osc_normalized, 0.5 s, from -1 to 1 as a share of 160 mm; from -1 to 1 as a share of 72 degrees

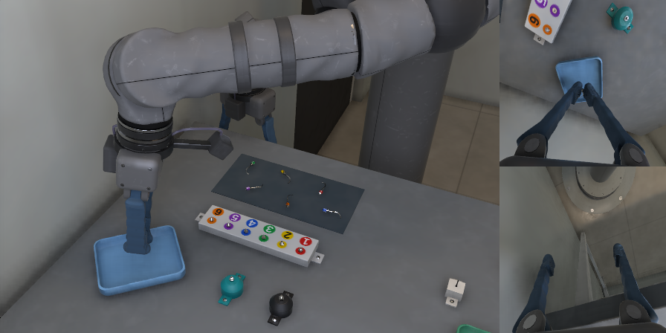R 315 -171 692, 0 0 -100, 0 100 0, 124. L 679 -62 826, 16 -7 -98, 78 62 8, 4. Camera 992 384 1371, -61 -49 -63, -63 78 0

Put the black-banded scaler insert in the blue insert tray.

[0.000, 0.000, 0.000, 0.000, 0.000, 0.000, -1.00, -0.004, -0.003, -0.138, 0.000, 0.000, 0.000, 1.00]
